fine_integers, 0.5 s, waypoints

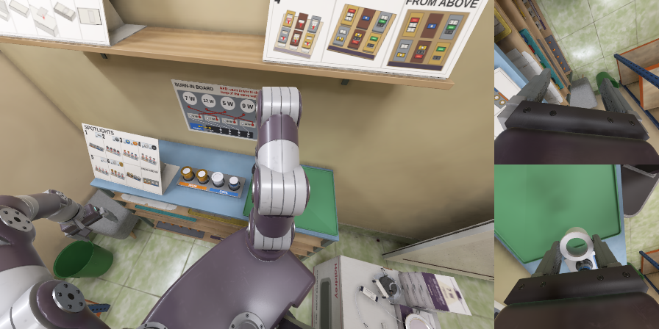R 257 -380 123, -2 0 -100, -43 90 1, 59. L 536 229 130, 0 0 -100, 0 100 0, 94. Base. Head -42 53. Camera -3 -51 818, 45 -41 -80, -67 -74 0
25734,-38008,12330,6894,-30453,-59,5877,53631,22852,12959,2,-31404,-33,9400,0,0,0,-7378,9210

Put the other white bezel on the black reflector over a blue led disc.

36577,-32735,12881,16723,-26541,-74,5067,53637,22861,12939,1,-31407,-13,9400,6,0,5,-7351,9203
